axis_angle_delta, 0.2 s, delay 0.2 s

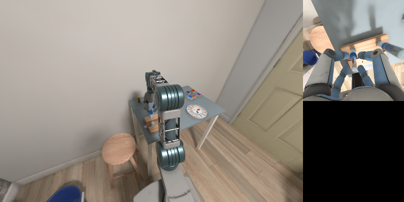R 595 -28 145, 0 0 -100, -81 -58 0, 42, tips 0 -30 158, 30 0 158, 0 31 157, -31 0 157. Base. Camera 24 139 671, 76 -22 -60, -28 -96 0

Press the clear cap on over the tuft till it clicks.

position: -3.5 0.1 2.6; rotation: 0.01 0.01 1.00 41.7; gripper: 4.2; thumb: 0.0 0.0 0.0; index: 0.0 0.0 0.0; middle: 0.0 0.0 0.0; ring: 0.0 0.0 0.0
base: 0.0 0.0 0.0
